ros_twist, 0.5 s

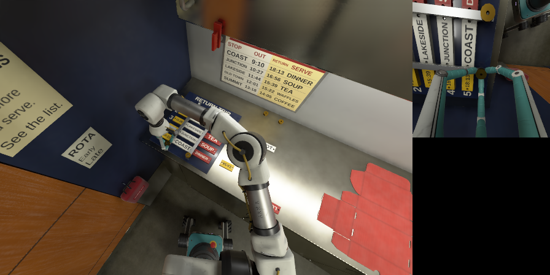R 552 238 48, 0 0 -100, -65 76 0, 22, tips 0 -18 199, 15 8 199, -15 8 199. Base. Camera 215 5 820, 45 5 -89, 10 -99 0

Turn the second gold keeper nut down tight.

twist: {linear: {x: 0.000, y: 0.000, z: 0.000}, angular: {x: 0.01, y: 0.00, z: -1.35}}
gripper: {position: 0.007}
thumb: {thumb_x: 0.000, thumb_y: 0.000, thumb_z: 0.000}
index: {index_x: 0.000, index_y: 0.000, index_z: 0.000}
middle: {middle_x: 0.000, middle_y: 0.000, middle_z: 0.000}
cmd_vel: {linear: {x: 0.000, y: 0.000}, angular: {z: 0.000}}
